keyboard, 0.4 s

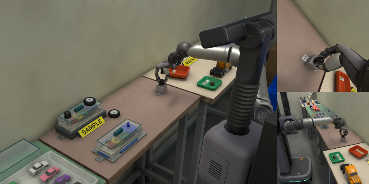R 121 648 1271, 0 100 0, -81 0 59, 16, tips 13 24 104, 20 52 106, 5 53 105, -8 35 48. Base. Camera 712, 1 49 87, 100 -1 0

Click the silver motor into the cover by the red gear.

> a16 r43 s32 x15 thumb 0 2 -1 index 0 -1 0 middle 0 -1 -1 ring -1 1 -1
